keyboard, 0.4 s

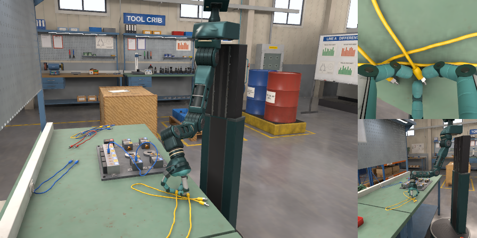R 7 562 1007, -1 100 0, -52 0 86, 19, tips 0 -18 136, 15 9 137, -16 9 136. Base. Camera 1414, 1 24 97, 100 -2 0

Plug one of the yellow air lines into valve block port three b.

> x19 thumb 0 2 -2 index -5 -3 -3 middle 4 -3 -2
